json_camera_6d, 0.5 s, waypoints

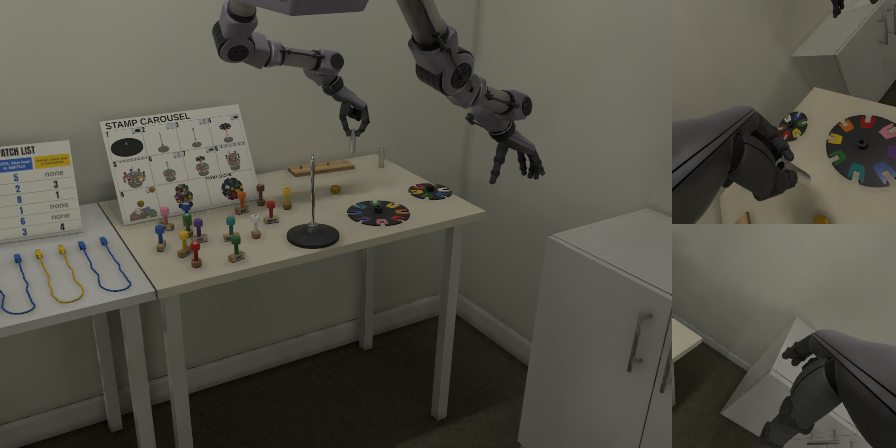R 451 -124 1808, -1 91 41, 87 -19 46, 96, tips 15 -12 123, 26 105 124, 5 106 125, -16 106 122, -40 102 103. L 53 -273 2076, -2 91 41, -98 7 -19, 12, tips 15 -32 124, 21 -58 125, 5 -60 125, -12 -42 57, -28 -40 52. Base. Camera 1608, 1 -91 -41
{"right": {"position": [0.451, -0.124, 1.808], "rotation": [-0.496, -0.358, 0.791, 0.868, -0.193, 0.457], "gripper": 0.096, "thumb": [0.015, -0.012, 0.123], "index": [0.026, 0.105, 0.124], "middle": [0.005, 0.106, 0.125], "ring": [-0.016, 0.106, 0.122], "little": [-0.040, 0.102, 0.103]}, "left": {"position": [0.053, -0.273, 2.076], "rotation": [0.199, 0.407, -0.891, -0.980, 0.068, -0.187], "gripper": 0.012, "thumb": [0.015, -0.032, 0.124], "index": [0.021, -0.058, 0.125], "middle": [0.005, -0.060, 0.125], "ring": [-0.012, -0.042, 0.057], "little": [-0.028, -0.040, 0.052]}, "base": [0.000, 0.000, 0.000]}

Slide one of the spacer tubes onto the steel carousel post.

{"right": {"position": [0.451, -0.124, 1.808], "rotation": [-0.496, -0.357, 0.792, 0.868, -0.194, 0.456], "gripper": 0.096, "thumb": [0.015, -0.012, 0.123], "index": [0.026, 0.105, 0.124], "middle": [0.005, 0.106, 0.125], "ring": [-0.016, 0.106, 0.122], "little": [-0.040, 0.102, 0.103]}, "left": {"position": [-0.013, -0.263, 1.900], "rotation": [0.287, 0.389, -0.875, -0.958, 0.105, -0.267], "gripper": 0.000, "thumb": [0.015, -0.039, 0.122], "index": [0.021, -0.056, 0.124], "middle": [0.005, -0.055, 0.123], "ring": [-0.012, -0.042, 0.057], "little": [-0.027, -0.039, 0.051]}, "base": [0.000, 0.000, 0.000]}
